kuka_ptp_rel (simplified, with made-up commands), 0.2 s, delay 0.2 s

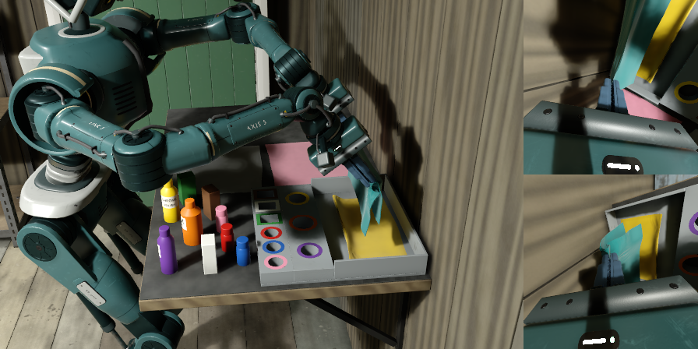R joints 93 41 -87 82 72 -62 -57, 661 -208 1011, 60 14 -79, -77 -16 -62, 2. L joints 101 0 -99 67 -115 80 -8, 625 -22 1013, 60 14 -78, -77 -17 -62, 3. Torso joints 358. Base. Camera 630 -1234 1608, -15 85 -50, 99 15 -3

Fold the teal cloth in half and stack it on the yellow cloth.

R: PTP_REL {A1 0.04, A2 -0.08, A3 -0.02, A4 0.01, A5 -0.05, A6 -0.06, A7 0.08}
R: GRIP(4.8)
L: PTP_REL {A1 0.00, A2 0.35, A3 0.04, A4 0.41, A5 0.00, A6 -0.27, A7 -0.32}
L: GRIP(5.2)
